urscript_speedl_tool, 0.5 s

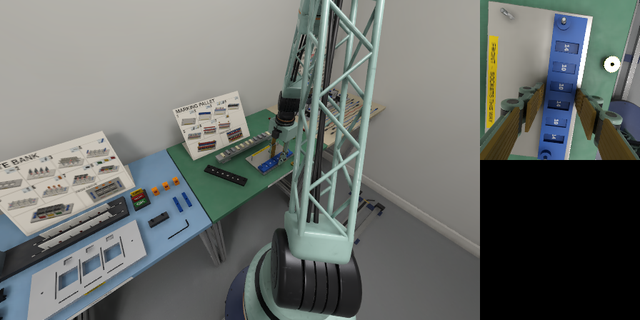R 210 676 682, 0 100 0, 62 0 -78, 56. Camera 717, 0 71 70, 100 0 0

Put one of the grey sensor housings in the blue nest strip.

speedl(in_tool([0.001, -0.004, -0.045, 0.00, 0.00, 0.00]), a=5)
rq_move(175)
